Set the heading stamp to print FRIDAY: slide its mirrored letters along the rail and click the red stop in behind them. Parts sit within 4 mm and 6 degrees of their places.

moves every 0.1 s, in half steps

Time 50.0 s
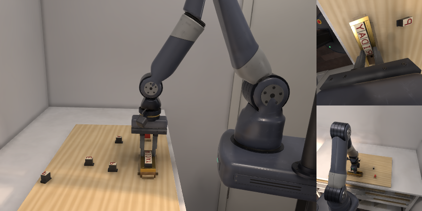C517 R497604457500600501400500496030e533469456

hold
R500494500
R498480500498500500500
R489466494498496502500
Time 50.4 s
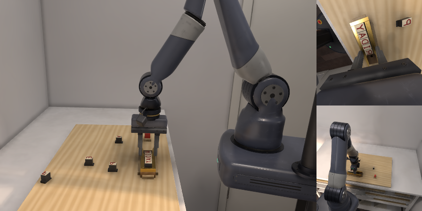C517 R496603456500600500400500496038e535468456

R462462484498484502500
R430468471500470500500
R404482462500456498500
R389492455500444500500
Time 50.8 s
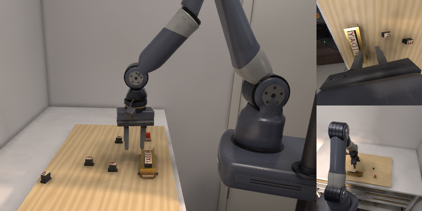C517 R482596451500600500403500475038e533469454

R385498454500438500500
R385498454500438502500
R383498453500438502500
R385498454500438502500
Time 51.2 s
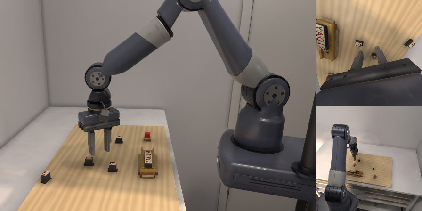C517 R457596441500600500424500435038e520480449

R383498453500438502500
R387500454500440502500
R392508457500446502500
R406516462500456502500
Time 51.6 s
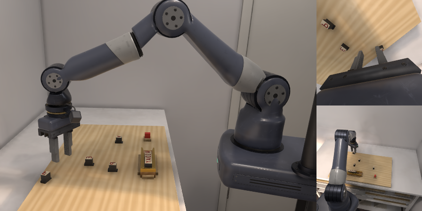C517 R432597431501600500460500408038e506498443

R436526474500472502500
R468528489500488502500
R488516498
hold
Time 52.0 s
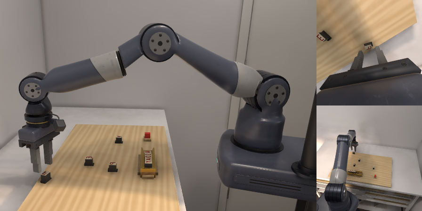C517 R423603427501600500473500404038e500511441

hold
hold
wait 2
R504496503
hold
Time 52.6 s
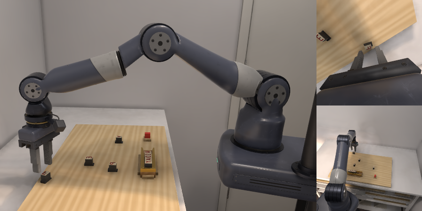C517 R423602427500600500473500404038e500511441

hold
R502500502
R504512503
R504524503
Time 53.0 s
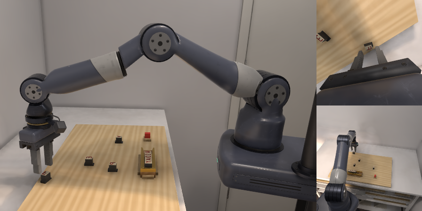C517 R423604428500600500473500404038e500511441

R504530503
R504528503
R504518503
hold
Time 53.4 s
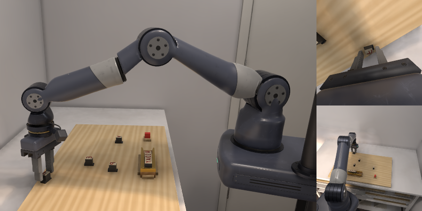C517 R423610428500600500473500404038e499514441

R502498500
hold
R502498500500498500462
hold
hold
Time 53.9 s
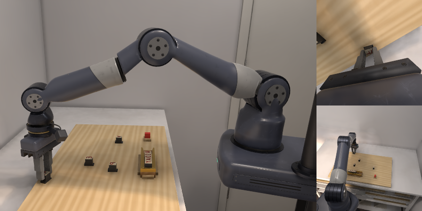C517 R423609428500600500474500404021e499514441

hold
hold
hold
R502494502
R504480503500502500500
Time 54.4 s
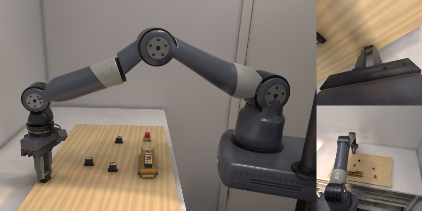C517 R423609428500600500473500404021e499514441

R507462506500506500500
R523444515500514500500
R543438529500526500500
R569450549500538500500
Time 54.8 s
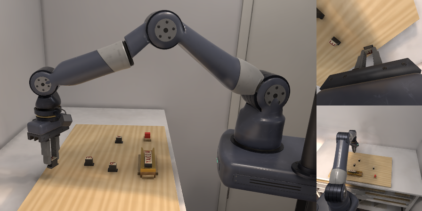C517 R429598432500600500459500409021e503503443

R591472564500548500500
R600488572500552500500
R603496573500554500500
R603500573500554498500
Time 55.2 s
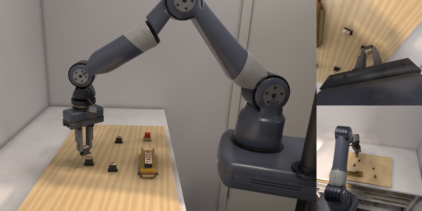C517 R451596447499600500428499431021e515484451

R603498573500552498500
R603498573500552500500
R603500573500552500500
R601500572500552498500
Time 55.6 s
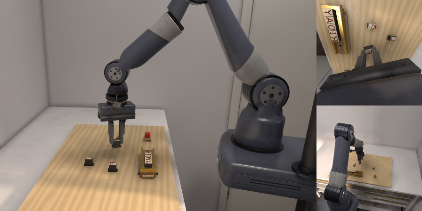C517 R473596462499600500407499464021e527473458

R601500572500552498500
R599506565500546500500
R589514553500536500500
R563526529500520498500
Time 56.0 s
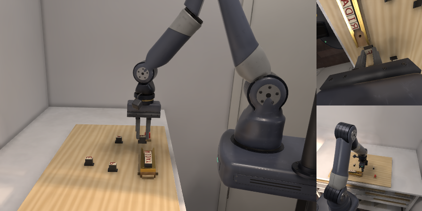C517 R493598475499600500400499495021e537467465

R539536508
R520534494
R506524489500500500500
R500512492
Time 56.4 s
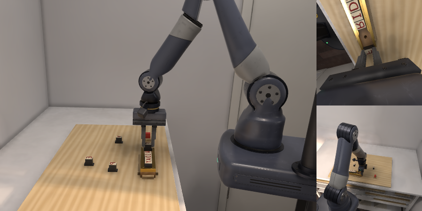C517 R496604474500600500400500496021e534469466

hold
hold
R502502488
R503500476
R503500468
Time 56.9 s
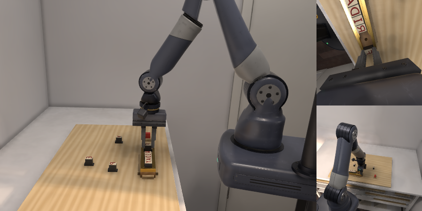C517 R496604471500600500400500496021e534469464

R501500465
R501500464
R503500464
R504498472
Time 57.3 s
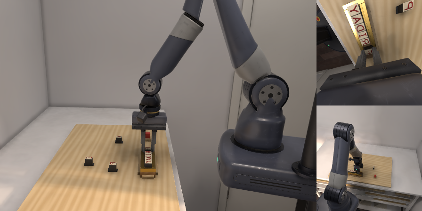C517 R496604463500600500400500496021e534469460

R502498480
R500498490
hold
hold
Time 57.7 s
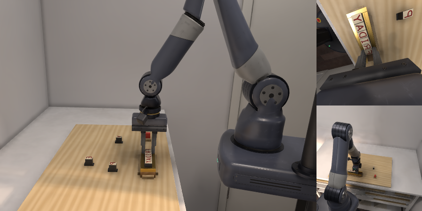C517 R497604461500600500400500496021e534468459

R500498500498500502517
hold
R502498500500500500500
hold
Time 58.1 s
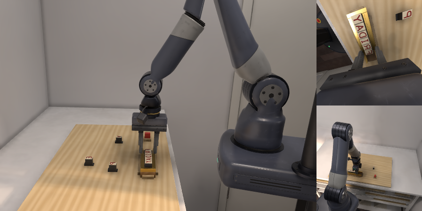C517 R496604461500600500400500496038e534468459

hold
hold
R502490500
R502476502
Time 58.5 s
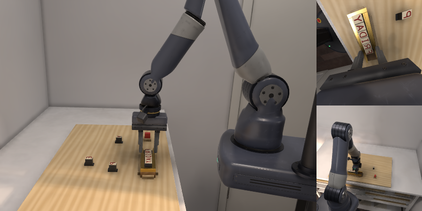C517 R497602461500600500400500496038e535468459

R500466518
R499464543
R497468573
R496480599
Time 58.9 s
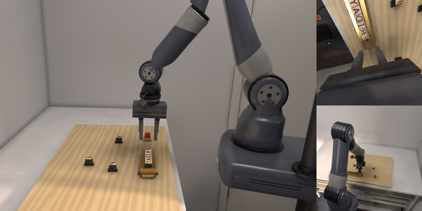C517 R496595472500600500400500496038e541465463

R497492612
R496498618
R495504613
R496510607
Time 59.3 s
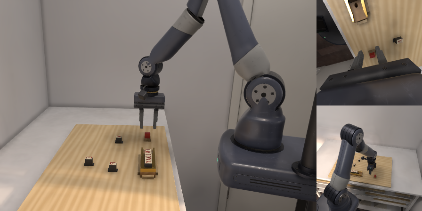C517 R495595496500600499400500496038e540467475

R497518583
R500524551
R499520524
R500510508
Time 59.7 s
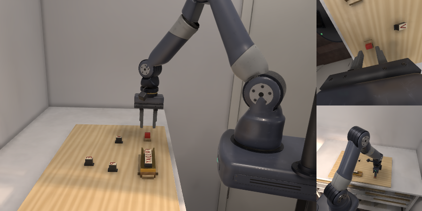C517 R494599506500600499400500496038e537471482

hold
hold
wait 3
R500500498
hold
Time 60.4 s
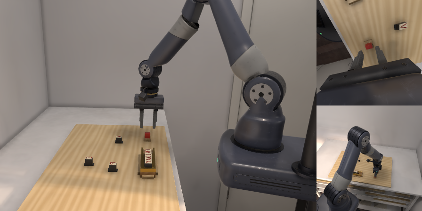C517 R494600506500600500400500496038e537471482

hold
hold
R502512498
R502526500500502500500
R502532500
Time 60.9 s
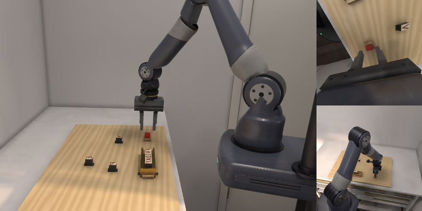C517 R495603506500600499400500496038e535472483

R500530500
R502518500
hold
hold
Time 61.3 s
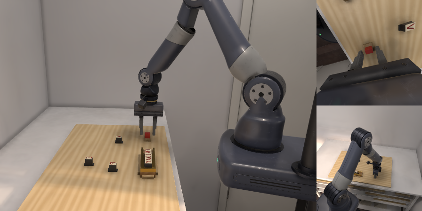C517 R495607506500600500400500497038e533475485

hold
R500500500500500500462
hold
hold
R502498498
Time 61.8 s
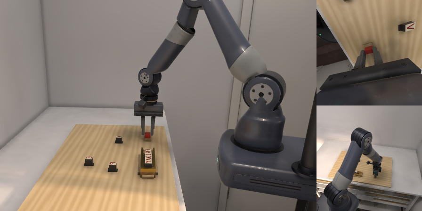C517 R494607506500600500400500497022e532475485

hold
hold
R502496500
R502484500
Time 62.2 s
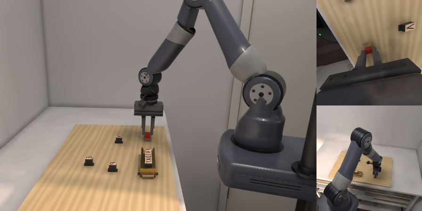C517 R495606506500600500400500497021e533475485

R502468498
R503450486
R503442466
R503452435
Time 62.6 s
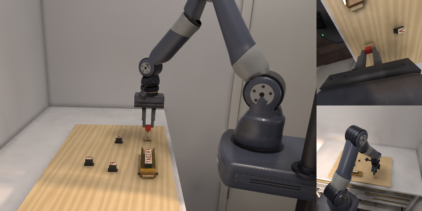C517 R495596501500600500400500497021e539469480

R505470407
R506486393500498500500
R507496389
R506502393
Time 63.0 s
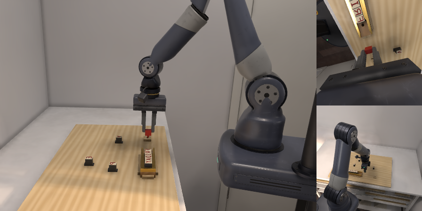C517 R496593478500600501400500496021e542464468

R506508403
R506514432
R504516460
R501510484
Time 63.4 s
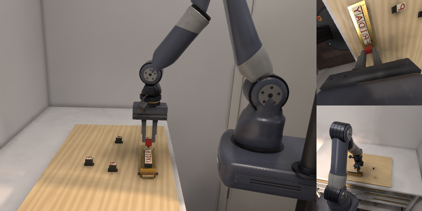C517 R496596465500600501400500496021e541464461

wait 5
R502500502
hold
hold
hold
R502510500
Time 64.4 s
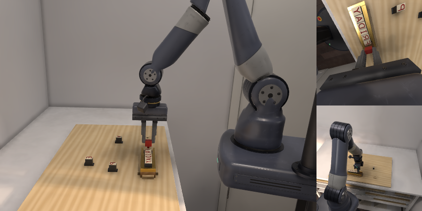C517 R496596465500600500400500496021e540465461

R502520500
R502522500
R500516500
R500514498
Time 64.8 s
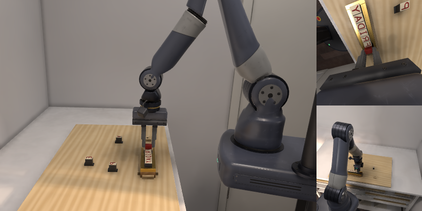C517 R497600465500600500400500496021e537467461

R500512500
R502510500
R502508500
hold
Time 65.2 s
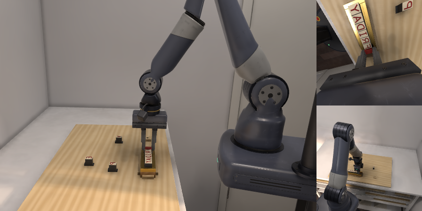C517 R496603465500600500400500496021e534468461

hold
R502500502
hold
hold
R500506500
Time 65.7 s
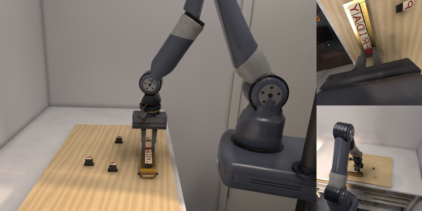C517 R496603465500600500400500496021e534468461

R500510500
R502510500
R502510500
R502512500
hold
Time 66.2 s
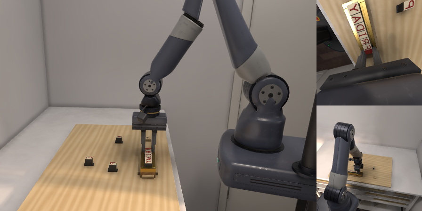C517 R496604465500600500400500496021e533469461

R502506500
R502500500
hold
hold
R502498500500500500517
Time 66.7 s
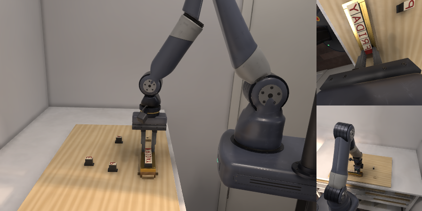C517 R496604465500600500400500496021e533469461

hold
hold
hold
hold
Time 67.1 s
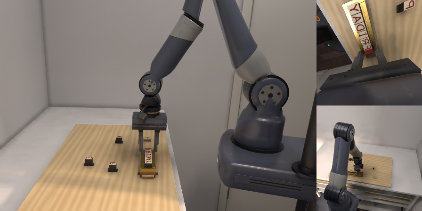C517 R496604465500600500400500496038e533469461

R502486502
R502468502
R502444500
R502426500
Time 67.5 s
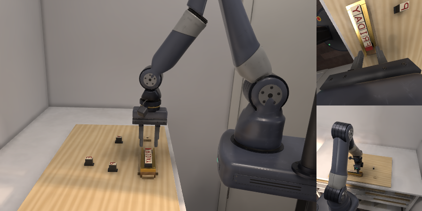C517 R496598465500600500400500496038e539465461

R502420500
R502422500
R502438500
R502458500
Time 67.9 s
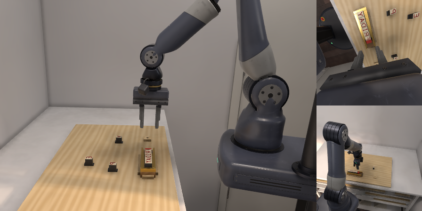C517 R497582465500600500400500496038e553459459

R500480500
hold
hold
hold
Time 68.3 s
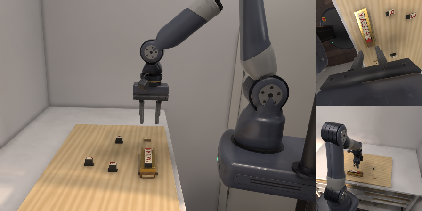C517 R496579465500600500400500496038e555458459

hold
hold
hold
hold
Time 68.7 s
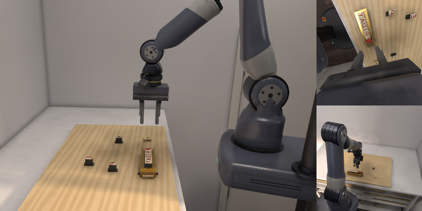C517 R496579465500600500400500496038e555458459

hold
hold
hold
hold
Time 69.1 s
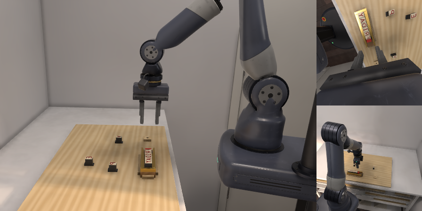C517 R496579465500600500400500496038e555458459

done
